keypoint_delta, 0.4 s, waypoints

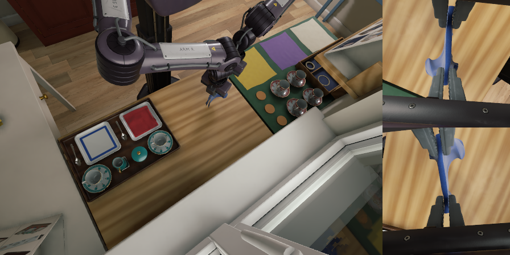R 175 679 424, 11 98 16, 81 0 -58, 8. L 223 678 494, -11 98 -16, -81 0 58, 8. Base. Camera 886, 11 93 35, 99 -12 0

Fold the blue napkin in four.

R503496497499499498494499507 L494496504505500495500500503 B500500500
